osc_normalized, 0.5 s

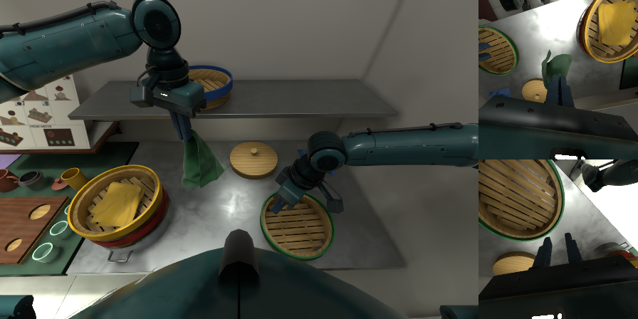R 355 -108 181, 1 26 -97, -77 62 16, 27. L 437 126 359, 2 3 -100, 44 90 3, 3. Base. Head 0 46. Camera 110 0 611, 70 0 -72, 0 -100 0

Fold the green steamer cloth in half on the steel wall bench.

[0.000, 0.000, 0.000, 0.000, 0.000, 0.000, 0.51, -0.015, -0.011, 0.173, -0.053, 0.008, 0.487, 0.92, 0.000, 0.000, 0.000, 0.000, 0.000]
